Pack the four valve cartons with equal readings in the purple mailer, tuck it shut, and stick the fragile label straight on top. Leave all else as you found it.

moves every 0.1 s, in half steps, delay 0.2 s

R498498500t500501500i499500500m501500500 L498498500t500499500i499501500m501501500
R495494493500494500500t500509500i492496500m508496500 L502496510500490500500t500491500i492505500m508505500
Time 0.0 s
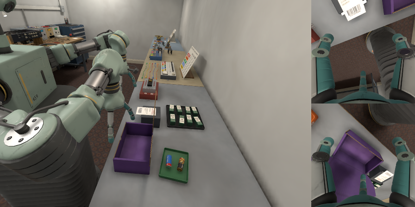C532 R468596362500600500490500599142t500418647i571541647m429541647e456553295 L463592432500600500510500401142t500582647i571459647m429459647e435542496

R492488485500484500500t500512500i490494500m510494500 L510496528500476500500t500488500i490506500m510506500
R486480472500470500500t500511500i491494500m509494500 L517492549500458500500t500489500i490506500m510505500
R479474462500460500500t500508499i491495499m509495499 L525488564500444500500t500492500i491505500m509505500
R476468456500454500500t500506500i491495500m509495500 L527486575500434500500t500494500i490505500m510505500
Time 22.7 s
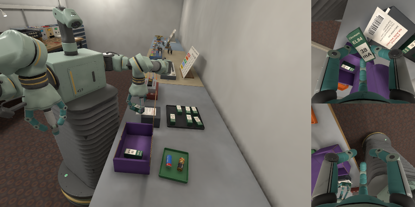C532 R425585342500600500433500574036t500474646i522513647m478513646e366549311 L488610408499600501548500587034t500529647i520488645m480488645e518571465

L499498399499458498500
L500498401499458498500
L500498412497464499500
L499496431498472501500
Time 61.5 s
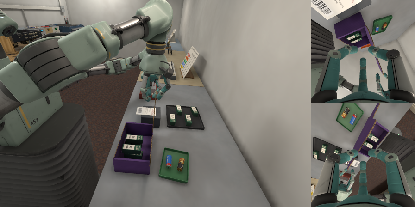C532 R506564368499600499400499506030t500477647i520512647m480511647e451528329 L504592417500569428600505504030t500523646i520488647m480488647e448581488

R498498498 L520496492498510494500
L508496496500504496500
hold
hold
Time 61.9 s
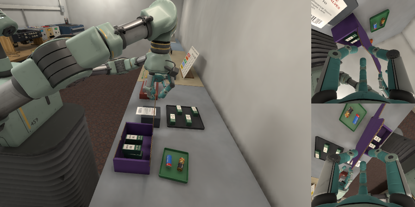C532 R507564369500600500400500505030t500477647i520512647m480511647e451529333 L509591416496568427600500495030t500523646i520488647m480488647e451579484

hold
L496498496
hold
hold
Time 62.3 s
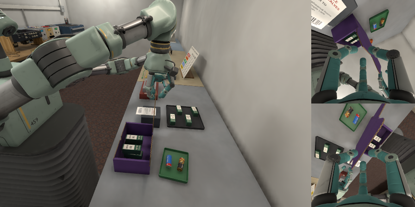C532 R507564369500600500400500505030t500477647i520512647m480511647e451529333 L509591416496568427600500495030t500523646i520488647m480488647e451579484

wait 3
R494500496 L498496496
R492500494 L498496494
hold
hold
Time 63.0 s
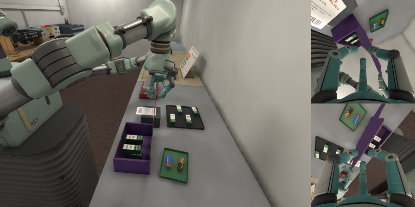C532 R507564369500600500400500505030t500477647i520512647m480511647e451529332 L509591416496568427600500495030t500523646i520488647m480488647e451579484

R494500496
R494500496
hold
R494504496
R492522498
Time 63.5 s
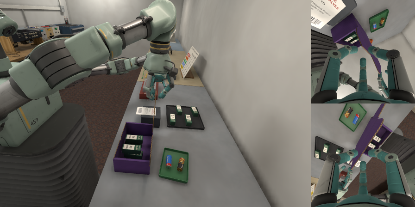C532 R507564369500600500400500505030t500477647i520512647m480511647e451529331 L509591415496568427600500495030t500523646i520488647m480488647e451579483

R490538498
R488548500
R490544500
R492528500
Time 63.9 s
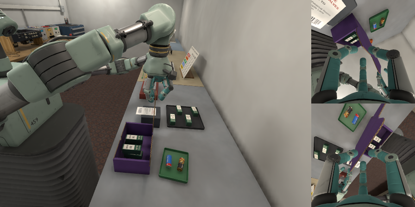C532 R506570369500600500400500505030t500477647i520512647m480511647e453531326 L509591415496568427600500495030t500523646i520488647m480488647e451579483

hold
hold
hold
hold
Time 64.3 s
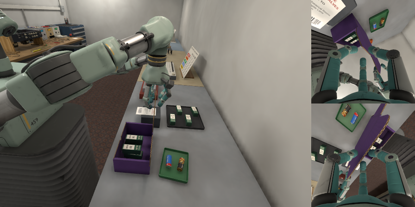C532 R506573369500600500400500505030t500477647i520512647m480511647e454533323 L509591415496568427600500495030t500523646i520488647m480488647e451579484

hold
hold
hold
R498498498
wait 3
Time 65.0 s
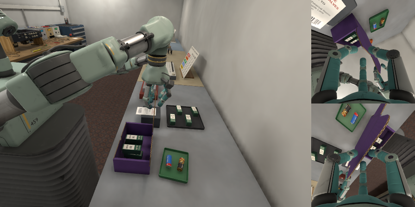C532 R506573369500600500400500506030t500477647i520512647m480511647e454533324 L509591415496568427600500495030t500523646i520488647m480488647e451579484

Rt500506500i496497500m505498500
hold
Rt500506500i496497500m505497500
Rt500506500i495498500m505497500
Rt500506500i495498500m505497500
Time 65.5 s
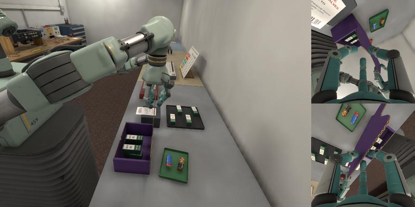C532 R506573369500600500400500505021t500482647i517509647m484509647e454533324 L509591415496568427600500495030t500523646i520488647m480488647e451579484

Rt500506500i495498500m505497500
Rt500506500i495497500m505497500
Rt500506500i495497500m505497500
Rt500501499m505497499
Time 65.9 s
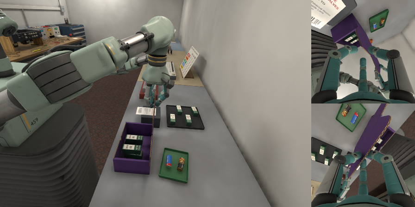C532 R506573369500600500400500505008t500489648i511507647m490506647e454533324 L509591415496568427600500495030t500523646i520488647m480488647e451579484

Ri499499499m506496499
Rt500507496i494496496m506495496
Rt500514494i488492492m512492492
R496498496t500519491i482489488m517489486
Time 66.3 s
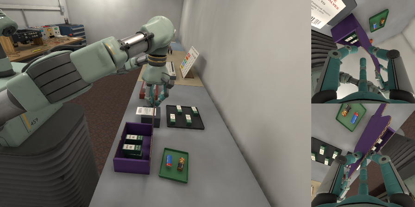C532 R506573369500600500400500505003t500490647i508505646m494505647e454533324 L509591415496568427600500495030t500523646i520488647m480488647e451579484

Rt500518491i483489488m518488486
R492498496500500496500
R480500498498500484500
R470502498498500470500
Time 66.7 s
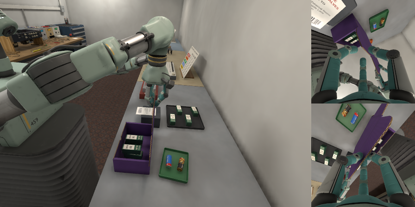C532 R506574369501600500400501505000t500492647i506505645m495505646e454533323 L509591415496568427600500495030t500523646i520488647m480488647e451579484

R464502500498500460500m516488488
R468504498500500458500e502512436
R472508500500500460500
R472510500498500462500 L498498498
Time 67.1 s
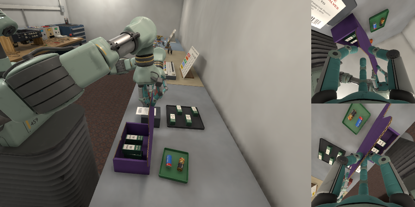C532 R501574369523597498403523505000t500492647i506505645m495505646e454532310 L509591415496568427600500495030t500523646i520488647m480488647e451579484

R470516500498500460500t500517490m517488487
R468522500498500460500
R468528500498500460500
R470534500498500462500
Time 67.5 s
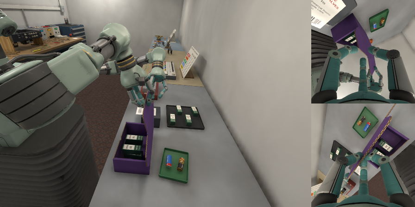C532 R496576369550586497414551505000t500491647i506505645m495505646e453533303 L509591415496568427600500495030t500523646i520488647m480488647e451579483

R474540500496500462500
R478546498496500462500m516489488
R482550498496500462500
R484550498496500462500e504496530
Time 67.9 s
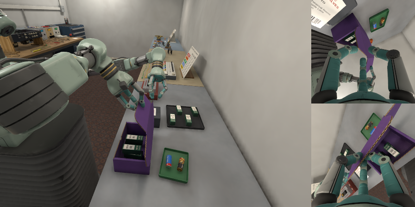C532 R492580370571570496430571504000t500492647i506505645m495505646e453533302 L509591415496568427600500495030t500523646i520488647m480488647e452579483

R488548498496502462500e498482546
R490540498498502466500e496478550
R494528498498500480500t500516491e496488538
Re502502514
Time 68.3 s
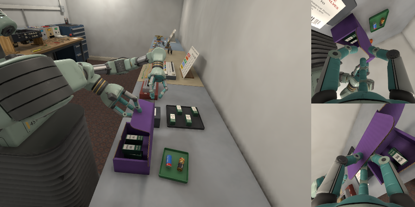C532 R490587370586551495449586503001t500492646i506507646m495506646e452529309 L509591415496568427600500495030t500523646i520488647m480488647e451579483

hold
hold
L498498498
R502504498498502504500t500515492i485488489m515488488
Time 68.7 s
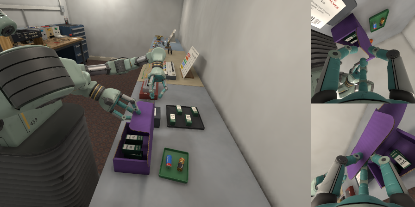C532 R490588370587549496451587503001t500492646i506506646m495506646e452528310 L509591415496568427600500495030t500523646i520488647m480488647e452579483

R502498498498502510500t500506496i493493494m507493493e500500492
R504490498500500518500t500493499i506501499m493500498e496496480
R506482498500500524500t500486500i513505501m486505500e492494472
R508476498500500526500t500485501i514506501m484506501e494496470
R506472498500502526500t500488501i511505502m488506502e494498474
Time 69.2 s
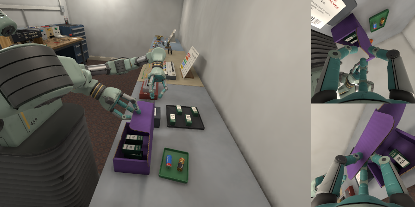C532 R490587370583556496444583503010t500485646i510507645m490506644e451527308 L509591415496568427600500495030t500523646i520488647m480488647e451579483

R502468498502500524500t500493500i505502501m495503501
R496464498502500520500t500497500
R492458498502500518500
R488452498500500520500t500503500
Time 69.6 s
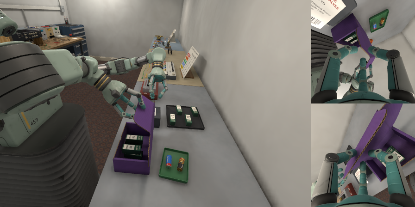C532 R491582370573568496432573504034t500472647i520512647m480512646e449526304 L509591415496568427600500495030t500523646i520488647m480488647e451580484

R486448494502500524500t500504500m500499500
R482444478508498528500t500504500
R480452456514496532500
R479474422524492530500
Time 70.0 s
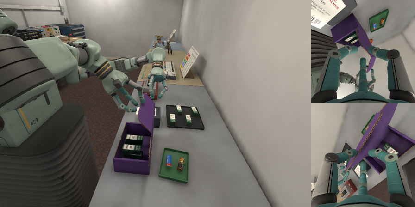C532 R488573369562578497422562505032t500476647i520512647m479512646e446523300 L509591416496568427600500495030t500523646i520488647m480488647e451580484

R481498398532490526500e489574358
R483514384536490524500
R485516382536490522500
R485516386534488522500
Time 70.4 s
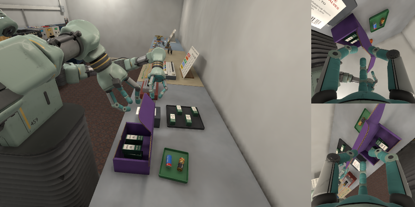C532 R485571356548587513413548509031t500477647i520512647m479511646e443533276 L509591415496568427600500495030t500523646i520488647m480488647e451579483

R485516388534488522500
R493520394534490524500
R507526406536490524500
R527534428536490522500
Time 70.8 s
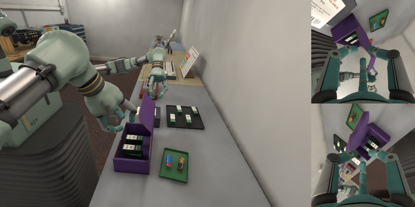C532 R482574335534587536406532511031t500477647i520512647m480511646e432550253 L509591415496568427600500495030t500523646i520488647m480488647e451580484

R550544450536490522500
R572552472534490522500
R582556487532490522500
R576552495528490518500
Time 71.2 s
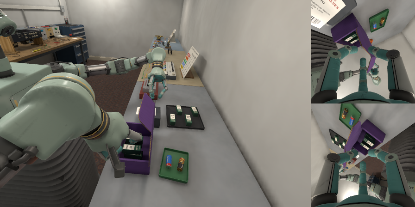C532 R488581323518580557402515510031t500477647i520512647m480511646e430564247 L509591415496568427600500495030t500523646i520488647m480488647e451580484

R560540500524492514500
R536524500516496508500
R518512500508498504500
hold
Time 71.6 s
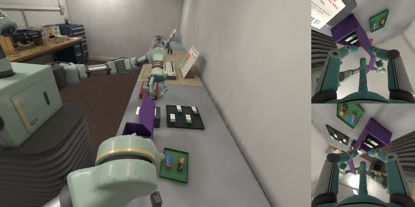C532 R502590322505570571400501506031t500477647i520512647m480511646e437571252 L509591415496568427600500495030t500523646i520488647m480488647e451579484

hold
hold
hold
hold
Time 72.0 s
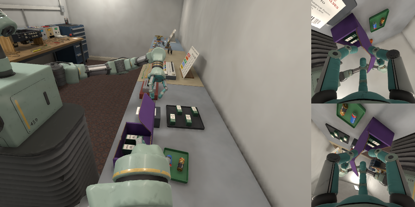C532 R503592322504568573400500505031t500477647i520512647m480511646e438571253 L509591415496568427600500495030t500523646i520488647m480488647e451579484

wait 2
R498498500
hold
R496506510 L494506490
R494518524500502500500 L492520476500498500500
R492528536 L490530466
R494534538 L488534464500498500500
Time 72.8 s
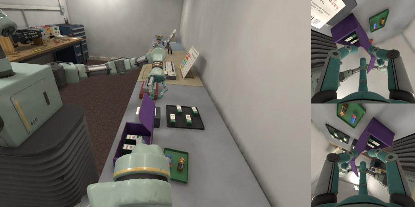C532 R503593324504568573400500505031t500477647i520512647m480511646e438572253 L508593413497568427600500495030t500523646i520488647m480488647e451581483

R494524528500502500500 L490524472500498500500
R496512516
hold
hold
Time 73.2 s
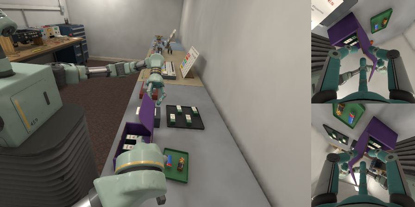C532 R502598329505569573400500507031t500477647i520512647m480511646e439576254 L507598408497568427600500496030t500523646i520488647m480488647e451585483

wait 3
R498496502 L498498502
hold
R498496502
hold
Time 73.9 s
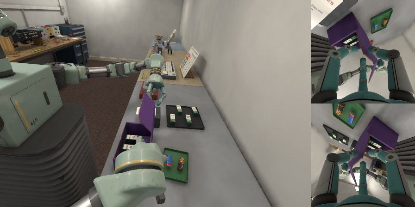C532 R503598330505569573400500507031t500477647i520512647m480511646e439576254 L507598408497568427600500497030t500523646i520488647m480488647e451585483

hold
Rt500505500i495497500m504498500 Lt500496500i496502500m504503500
hold
Rt500505500m504498500 Lt500495500i496503500m504503500
Rt500505500i495497500m504498500 Lt500495500i496503500m505503500
Rt500505500i495497500m504498500 Lt500496500i496503500m505502500
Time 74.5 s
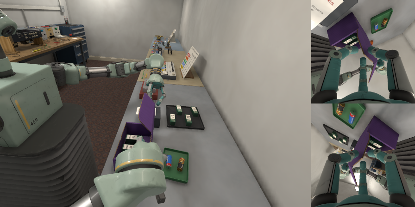C532 R503598330505569573400500507022t500481647i516509647m483509646e439575254 L507598408497568427600500497023t500519646i517490647m484491647e451585483

Rt500505500i495497500m504498500 Lt500496500i495502500m505502500
Rt500505500i495497500m504498500 Lt500495500i495502500m505503500
Rt500505500i495497500m504498500 Li495502500m505503500
Rt500505500i495497500m504498500 Lt500495500i495503500m505503500
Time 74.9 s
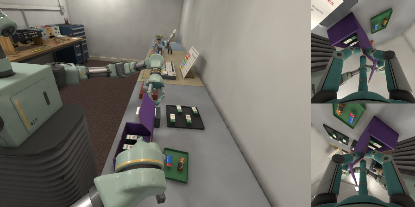C532 R503598330505569573400500507013t500486647i512507647m486508647e439575254 L507598408497568427600500497013t500515646i513493647m488493647e451585483

Rt500500499i494497499m504498500 Lt500499500i495503500m505503500
Rt500499499i499499499m505497500 Lt500501500i495503500m505503500
Rm505497500 Lt500498499i498501499m503502498
Rm505497499 Lt500492497i492505495m509506494
